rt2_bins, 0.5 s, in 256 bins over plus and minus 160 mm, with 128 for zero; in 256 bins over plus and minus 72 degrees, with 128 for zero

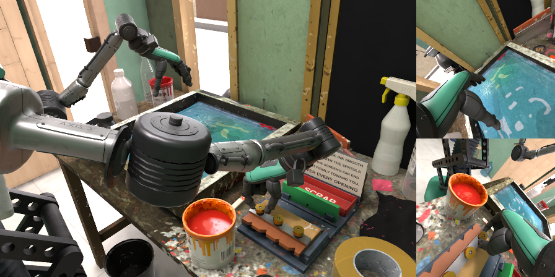R 514 -302 79, 0 1 -100, -47 88 1, 9, tips 17 31 124, 16 64 125, 7 45 63, -10 43 56, -22 41 51. L 556 125 234, 0 0 -100, -100 0 0, 96, tips 15 12 123, 21 -106 124, 4 -106 125, -13 -107 122, -28 -104 102. Base. Camera 118 -705 597, 48 72 -51, 81 -58 -7

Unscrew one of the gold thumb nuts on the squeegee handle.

0 128 128 128 127 129 31 211 128 123 128 128 132 128 128 128 128 128 128 128 128 128 128 128 128 128 128 128 128 0 128 128 128 128 128 128 128 128 128 128 128 128 128 128 128 128 128 128
